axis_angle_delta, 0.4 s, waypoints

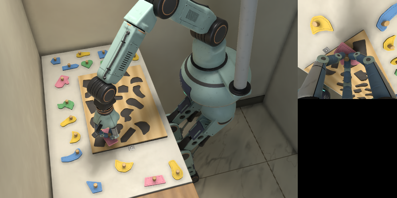R 463 260 74, -1 0 -100, 43 -90 0, 8, tips 0 -14 146, 9 6 146, -9 6 146. Base. Camera 516 1021 1103, -18 -65 -74, -96 27 0

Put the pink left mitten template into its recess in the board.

position: 3.1 -2.2 -1.6; rotation: 0.00 -0.02 -1.00 33.5; gripper: 0.0; thumb: 0.0 1.0 -0.5; index: -1.3 -0.7 -0.8; middle: 1.2 -0.7 -0.8
